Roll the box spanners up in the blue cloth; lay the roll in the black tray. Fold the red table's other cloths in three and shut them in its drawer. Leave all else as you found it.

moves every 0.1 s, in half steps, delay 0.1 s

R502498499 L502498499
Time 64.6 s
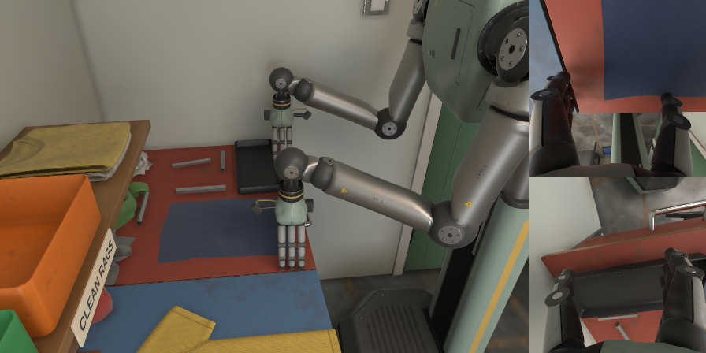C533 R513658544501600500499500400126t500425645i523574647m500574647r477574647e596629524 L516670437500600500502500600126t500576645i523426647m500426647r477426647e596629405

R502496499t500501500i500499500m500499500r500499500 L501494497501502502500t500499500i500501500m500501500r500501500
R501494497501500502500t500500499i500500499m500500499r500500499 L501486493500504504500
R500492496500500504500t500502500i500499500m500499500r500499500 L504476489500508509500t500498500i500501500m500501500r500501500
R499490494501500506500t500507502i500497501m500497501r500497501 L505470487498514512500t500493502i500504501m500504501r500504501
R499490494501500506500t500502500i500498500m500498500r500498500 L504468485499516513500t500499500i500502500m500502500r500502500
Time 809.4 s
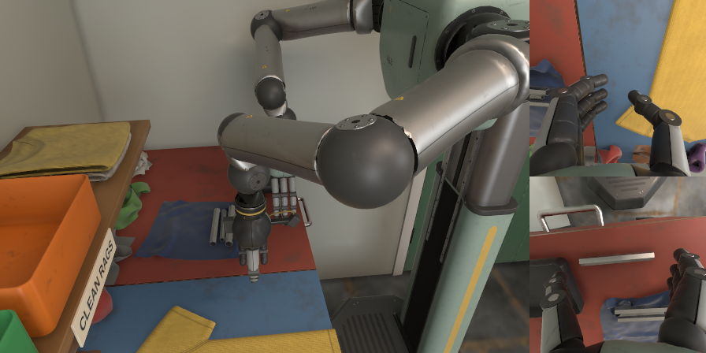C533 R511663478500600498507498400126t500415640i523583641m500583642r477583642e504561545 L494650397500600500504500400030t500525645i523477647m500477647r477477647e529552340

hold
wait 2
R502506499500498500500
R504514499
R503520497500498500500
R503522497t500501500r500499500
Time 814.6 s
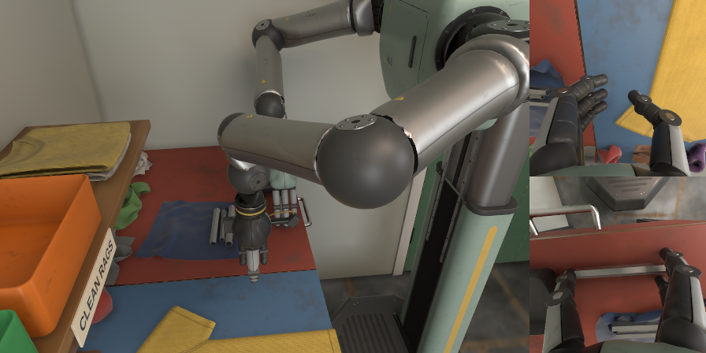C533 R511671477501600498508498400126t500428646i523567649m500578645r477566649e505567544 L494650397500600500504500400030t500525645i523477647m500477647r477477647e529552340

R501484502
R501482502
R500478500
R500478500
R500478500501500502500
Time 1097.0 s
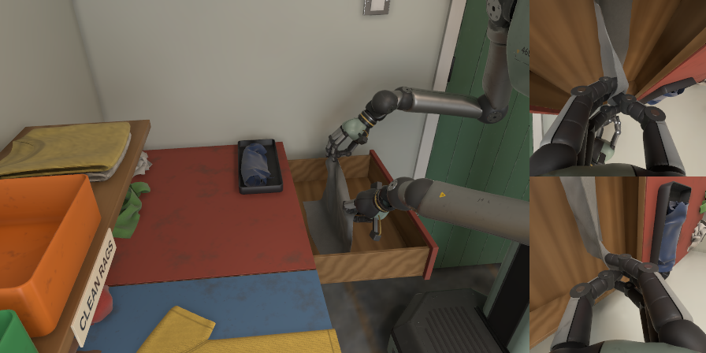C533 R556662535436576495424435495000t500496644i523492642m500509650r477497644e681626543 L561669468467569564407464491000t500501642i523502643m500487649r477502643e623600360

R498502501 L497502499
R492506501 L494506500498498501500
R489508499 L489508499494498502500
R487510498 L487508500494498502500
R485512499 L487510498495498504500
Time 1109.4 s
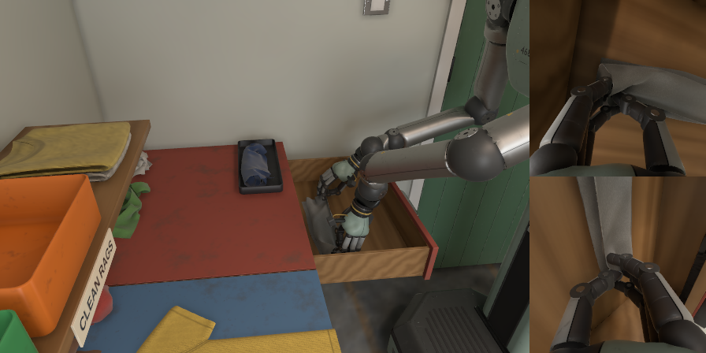C533 R550701534434575495425434494000t500496644i523494643m500509650r477497644e674627542 L555702464472596501474491596000t500501642i523502643m500488649r477502643e599589406

hold
L501498497
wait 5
R500498500t500513493i500499500m500484493r500500499 Lt500492495i500499500m500515494r500499500
Rt500504497i500506501m500491495r500505501 Lt500499499i500495502m500510496r500494502
Rt500495500i500513503m500499497r500511503 Lt500508502i500489503m500504497r500489503
Rt500491501i500515502m500501497r500513503 Lt500511503i500489503m500502498r500488503
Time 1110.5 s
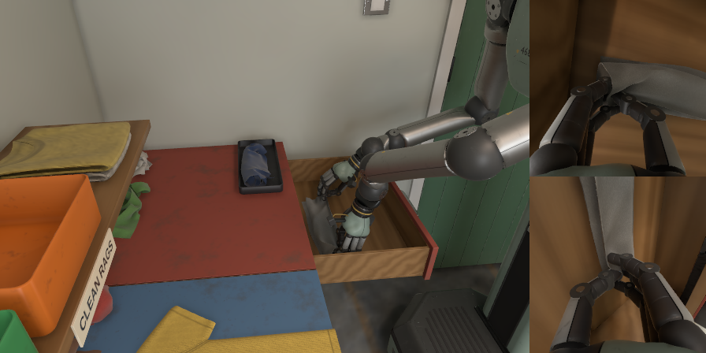C533 R550702534434575495425434494000t500496644i523497645m500510649r477499644e674627542 L556703464473596501477493597000t500502642i523499644m500488649r477500644e599589406

Rt500490502i500513502m500500497r500512503 Lt500512503
Rt500492502r500506502 Lt500510503i500496501m500501498
Rt500497500i500503500r500502500 Lt500505501m500500499
Lt500501500
Rt500499500i500501500m500502501r500501500 Lt500501500i500497500m500497501r500497501
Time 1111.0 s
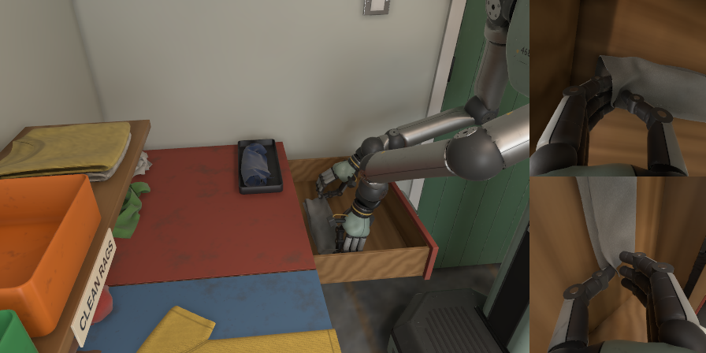C533 R550702534434575496425434494005t500487645i523512647m500510646r477511647e674627542 L556703464473596501476493597006t500514645i523490647m500490646r477490646e599589406

R499496498t500499500 L501498497
Rt500497500i500503500m500504500r500503500 Lt500503500i500496500m500496500r500496500
Rr500503500 Li500497500m500497500
R499498498
hold
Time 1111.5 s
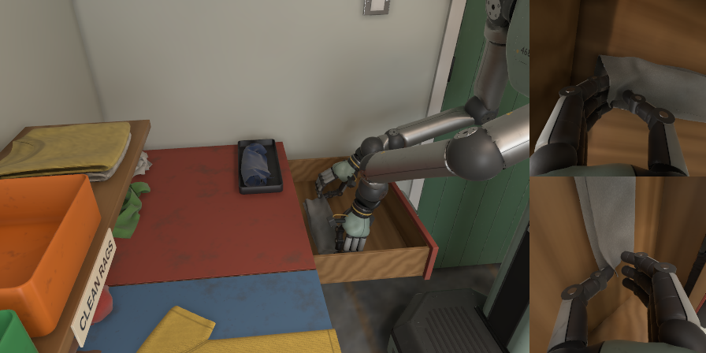C533 R550701534434575495425434494011t500485645i523514646m500514646r477514647e674627542 L556703464473596501476493597012t500516645i523486647m500486646r477486646e599589406

Rt500497500i500502500m500503500r500503500 Lt500503500i500497500m500497500r500497500
Ri500502500r500502500 L503498497t500502500
Rt500498500
hold
Rt500498500i500503500m500502500r500502500 Lt500503500i500498500m500498500r500497500
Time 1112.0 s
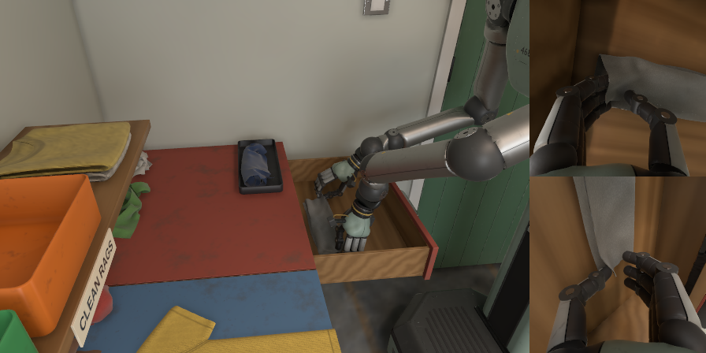C533 R550701534434575495425434494017t500482645i523516646m500517646r477516647e673627542 L556703463473596501476493597018t500519645i523483647m500483646r477483646e599589406

R499496498 Li500498500m500498500
Ri500502500r500502500
hold
Rt500497500i500502500m500502500r500503500 Lt500502500i500498500m500497500r500497501
Rt500498500r500502500 Li500498500m500498500
R500498500t500498500 Lm500498500
Lr500499500
Rt500499500i500501500m500501500r500501500 Lt500502500i500498500m500499500r500499500
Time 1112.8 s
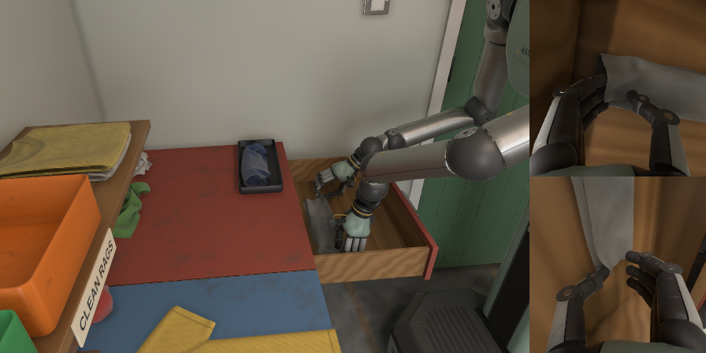C533 R549701534434575495425434494023t500479645i523520646m500520646r477520647e673627542 L556703463473596501476493597025t500522645i523479647m500479647r477479647e599589406

Rt500499500m500501500 L501498497
Lt500501500i500499500
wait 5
R501498497
hold
hold
R501496497
hold
hold
hold
R508498499 L510498497
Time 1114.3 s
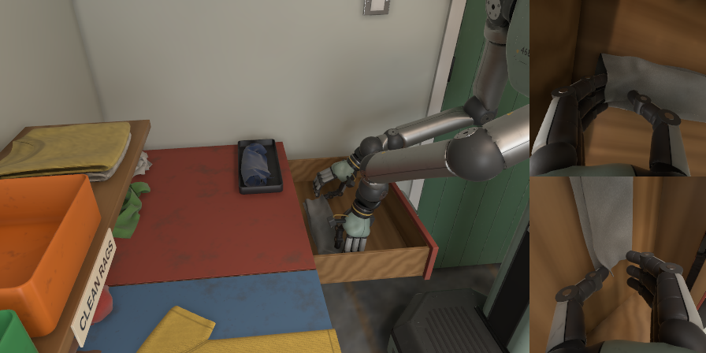C533 R549701533434575495426434494025t500478645i523521647m500521646r477521647e673627542 L556703463473596501476493597028t500524645i523478647m500478647r477479647e599589406

R515496499 L515496495
R519494500 L522494495
R521490501 L523490494
R521484501 L523486494
R519478500 L522482495
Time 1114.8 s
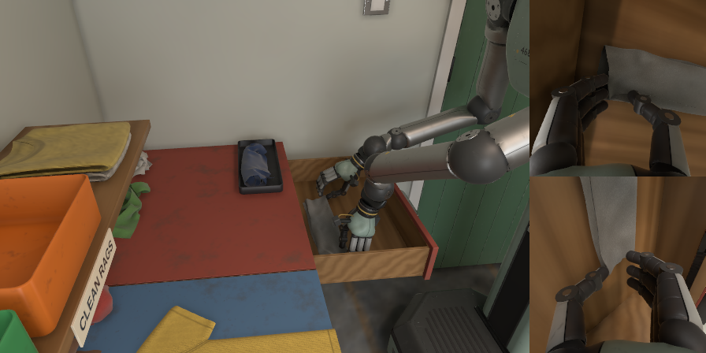C533 R553700534434575495425434494025t500478645i523521647m500521646r477521647e677627543 L560702463472596501476493597028t500524645i523478647m500478647r477478647e599589403

R516476499 L522478495
R515472499 L522474495
R513470500 L520472496
R511470501 L517474494
R508470499499500503500 L513472496501498502500
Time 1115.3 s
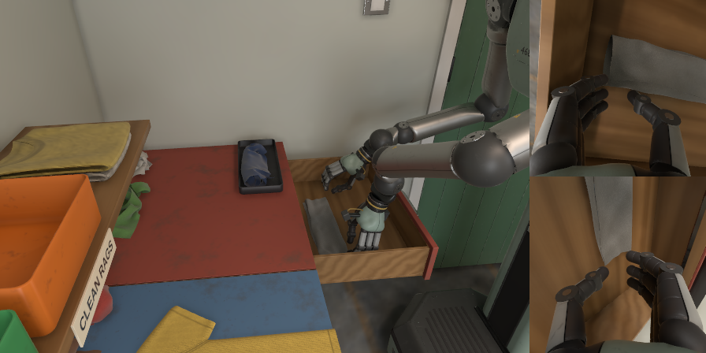C533 R557694534434575496425434494025t500478645i523521647m500521646r477521647e682625544 L565696462472596501476492597028t500524645i523478647m500478647r477478647e598586398

R507470502 L511470494503494503500
R503468503 L506470492506492504500
R501468502501500502500 L503470491506490506500
R500470500499500504500 L503468491508490506500
R501468502 L504468492508490506500
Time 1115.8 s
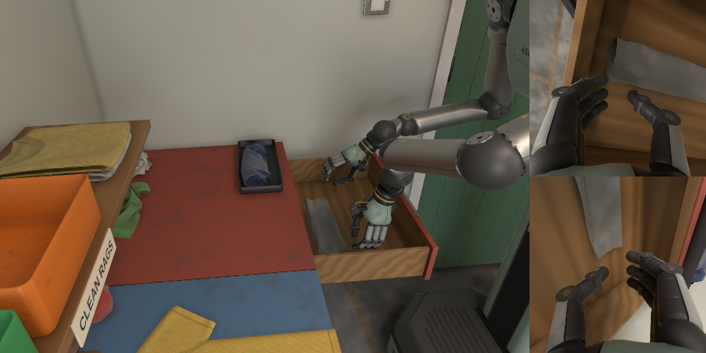C533 R558686535433574495426432495025t500478645i523521647m500521646r477521647e685624545 L567688460469595502471488595028t500524645i523478647m500478647r477478647e597584392

R501468502 L501468491506490506500
R499468503501500502500 L501468491506490506500
R499470503499500504500 L499468492508490506500
R501470502 L500470494508490506500
R501470502 L502472493506490506500
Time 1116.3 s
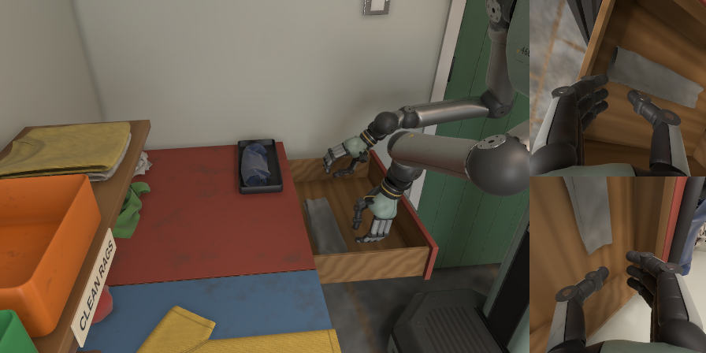C533 R557677536430572495429430495025t500478645i523521647m500521646r477521647e687623547 L567678458463593506462479590028t500524645i523478647m500478647r477478647e598582383

R501472502501500502500 L502474493506490506500
R501478502 L502478493506492504500
R500484500501500502500 L501482496503494503500
R500490500 L501490497
L501496497
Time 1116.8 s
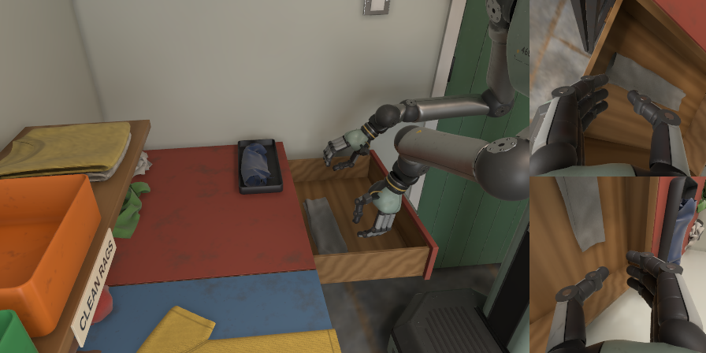C533 R557672537429571495429429495025t500478645i523521647m500521646r477521647e687623548 L567673457459591507457473586028t500524645i523478647m500478647r477478647e598581380

hold
hold
hold
R498492492496502501500 L503494497503500501500
R492486488492506501500t500499500i500501500m500501500r500501500 L506488494505498503500
R486480483488510502500 L508484491505496503500
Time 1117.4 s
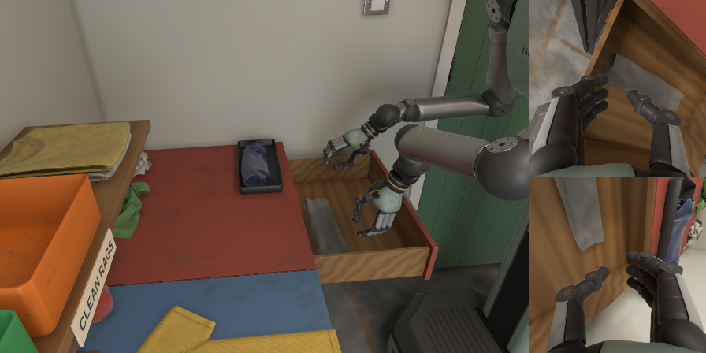C533 R556670536429570494430429497025t500478645i523521647m500521646r477521647e686624547 L567672456458590508457472586028t500524645i523478647m500478647r477478647e599580378

R485480480484514503500 L508482491507494502500
R482478476480516502500t500499500i500501500m500501500r500501500 L508478491508494504500
R479474475480518502500t500499500i500501500m500501500r500501500 L508476491508494504500
R479472475480518502500t500499500 L508476491508492504500
R479474475480518502500t500499500i500501500m500501500r500501500 L510476491509492503500
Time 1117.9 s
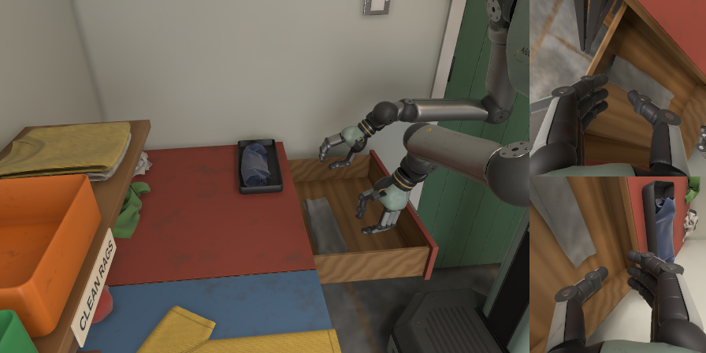C533 R551665531427568493432429516028t500476645i523522647m500522647r477522647e683626540 L568667454455589511453466582028t500524645i523478647m500478647r477478647e600579374

R479474475480518502500t500499500i500501500m500501500r500501500 L510476491509494503500
R479474475480516502500t500499500m500501500 L509476489508494504500m500499500r500499500
R479474475480516502500t500498500i500501500m500501500r500501500 L509476489508494504500
R479474475480518502500t500499500m500501500 L510476491508494504500
R479474475480518502500t500498500i500501500m500502500r500502500 L507476489508494504500
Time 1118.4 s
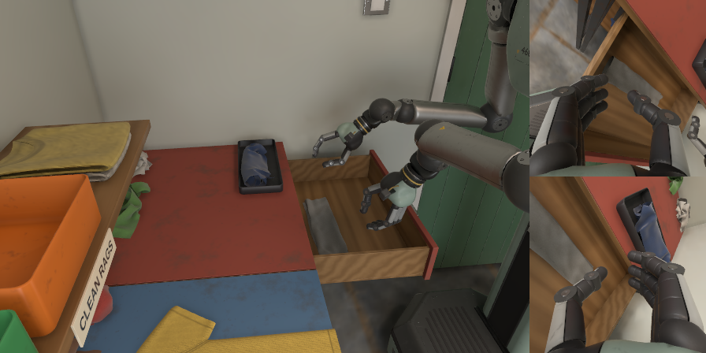C533 R545659524425565492438433541030t500475645i523523647m500523647r477523647e678629530 L570661452452586515450459576028t500524645i523478647m500478647r477478647e602578367

R479472475480518504500t500499500i500501500m500501500 L508476491508492504500
R479474475480518504500t500499500i500502500m500501500 L508476491509492503500
R477476476480518502500m500501500 L510476491509494503500
R479478480480516502500t500499500r500501500 L509476489508494504500
R477478480480516502500 L510476491508494506500
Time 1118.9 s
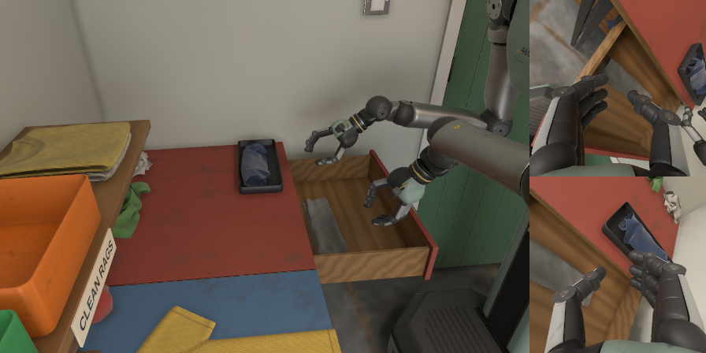C533 R538651517422562493449443564033t500474645i523525647m500525647r477525647e672630518 L572654449448583519446451568028t500524645i523478647m500478647r477478647e606576360

R474478483480516502500t500499500i500501500m500501500 L510476491508494504500
R472478484478514503500 L510476491508494504500t500501500i500499500
R472482486478514503500 L508474491508492504500
R473482488478516503500t500499500m500501500r500501500e471498482 L508476493508492504500
R471482488478516503500e471498488 L508476493508494504500
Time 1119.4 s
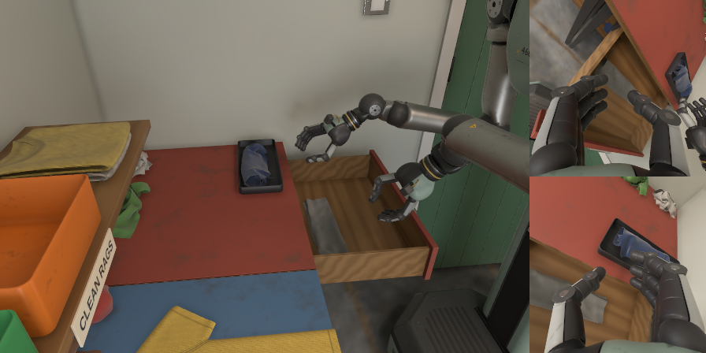C533 R530646512419559492461457581035t500473645i523526647m500526647r477526647e665629509 L574647446443580521444444561029t500524645i523477647m500478647r477478647e609575354

R470480487478514503500e471498495 L510476492508494504500
R470480487478514503500t500499500i500501500e472500505 L510474491509494503500
R473480488478514503500e471500509 L510476491509494503500
R472480486478514503500m500501500r500501500e472498497 L508476491508492504500
R472482486478516503500e472498492 L508476493508492504500
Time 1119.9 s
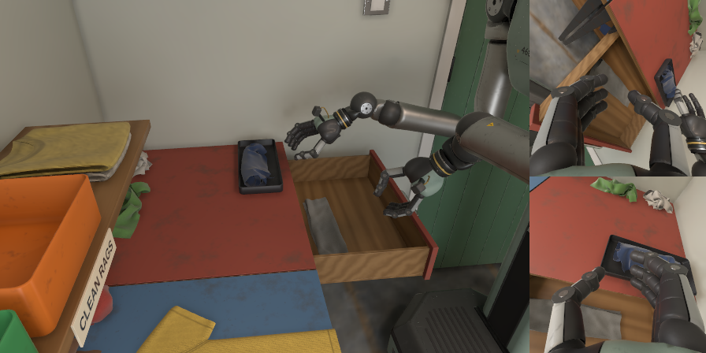C533 R522642509417555492472473592037t500472645i523527647m500526647r477526647e659629510 L575642444440576523442438553029t500524645i523477647m500478647r477478647e613573349

R470482487478516503500t500499500i500501500e471496488 L508476493508494504500
R473482488478514503500e473496494 L510476492508494506500
R475482487478514505500e474498504 L508476493508494506500
R478484490480514504500e477500512 L508480493508494504500
R480486492486510502500m500501500e478498503 L507482496505496503500
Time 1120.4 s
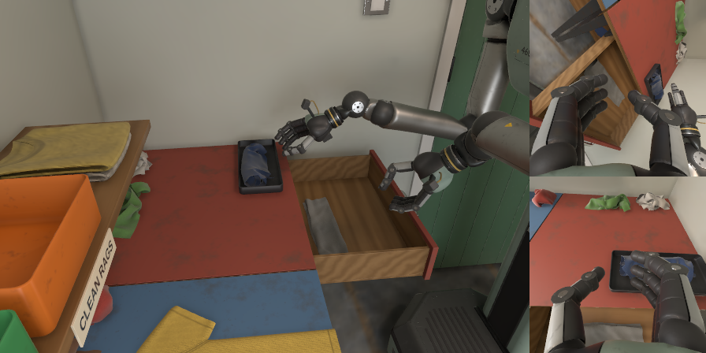C533 R514637505415551492487492599038t500471645i523528647m500527647r477527647e652628508 L577636442435572525442432545029t500524645i523477647m500478647r477478647e617572344

R485490494490506501500e481496494 L506486498504496501500
R492494496
L502496499
hold
hold
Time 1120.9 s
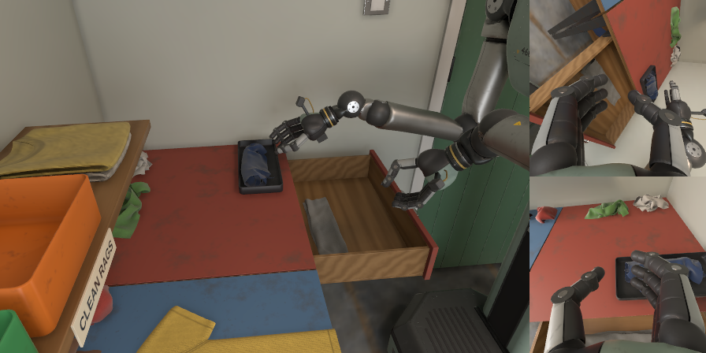C533 R510635503414550493492500600039t500471645i523528647m500528647r477527647e648628508 L578633440434571525441430541029t500524645i523477647m500478647r477478647e619571343

hold
hold
R503500503 L501500504
R502500506
hold
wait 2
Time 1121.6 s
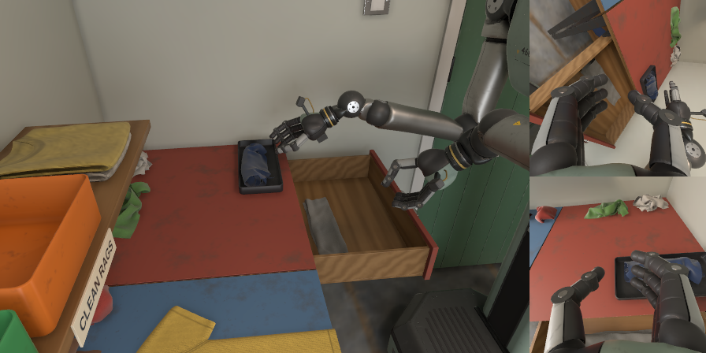C533 R510635504414550493492500600039t500471645i523528647m500528647r477527647e649628508 L578633441434571525441430541029t500524645i523477647m500478647r477478647e618571343

Re496500508
Re495502525
R503498501
Re496500514
hold
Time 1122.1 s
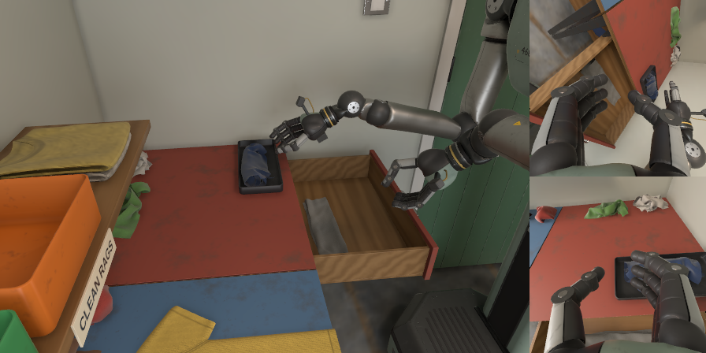C533 R510635504414550493492500600039t500471645i523528647m500528647r477527647e648628511 L578633441434571525441430541029t500524645i523477647m500478647r477478647e618571343

hold
hold
hold
B503500500
B511500500
B521500500
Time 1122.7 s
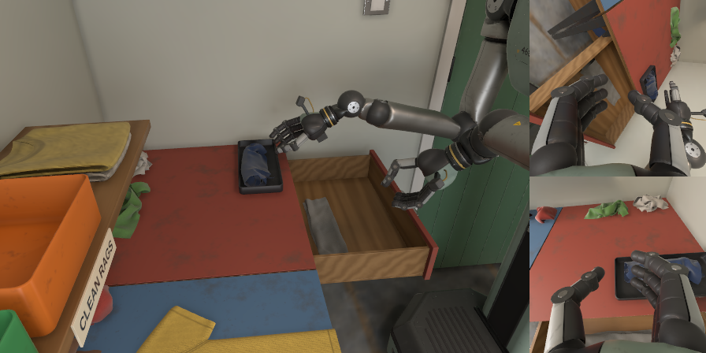C533 R510635504414550493492500600039t500471645i523528647m500528647r477527647e648628512 L577633441434571525441430541029t500524645i523477647m500478647r477478647e618571343

B530500500
B538500500
B545500500
B551500500
B554500500
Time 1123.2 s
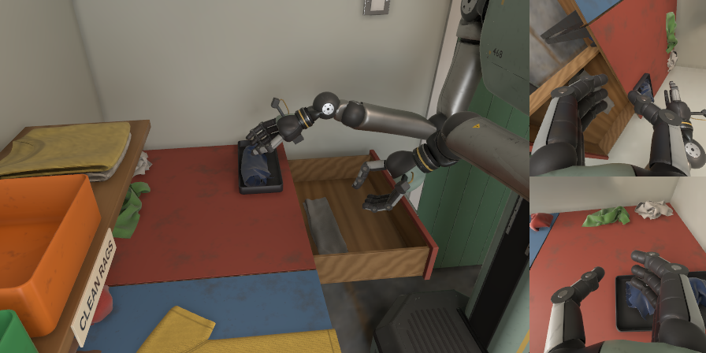C533 R490635502414550493492500600039t500471645i523528647m500528647r477527647e631628511 L557633439434571525441430541029t500524645i523477647m500478647r477478647e601571341

B555500500
B556500500
L503498501 B553500500
B550500500
B545500501
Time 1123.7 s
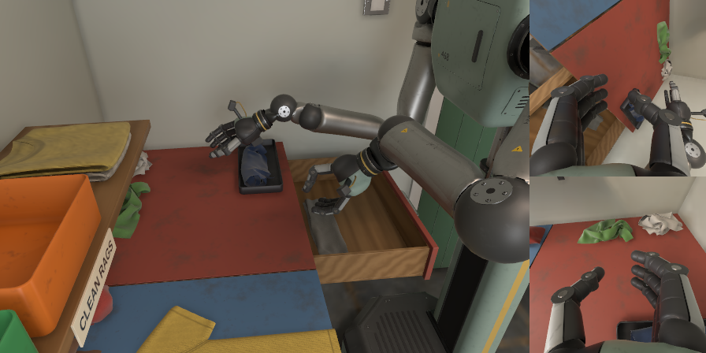C533 R458635499414550493492500600039t500471645i523528647m500528647r477527647e596628508 L525633436434571525441430541029t500524645i523477647m500478647r477478647e566571338

B538500501
B529500500
B521500499
B512500500
hold
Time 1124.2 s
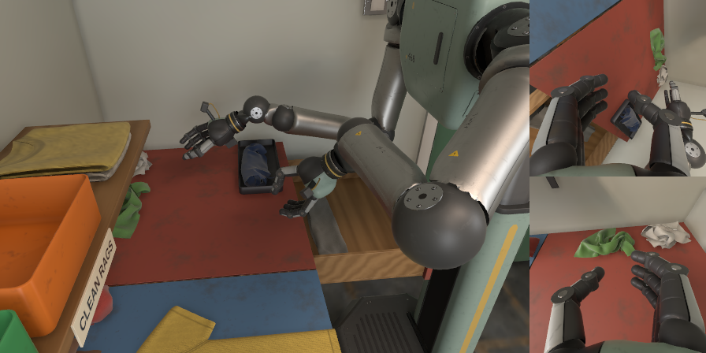C533 R443635498414550493492500600039t500471645i523528647m500528647r477527647e583628507 L511633435434571525441430541029t500524645i523477647m500478647r477478647e552571337

hold
hold
hold
hold
hold
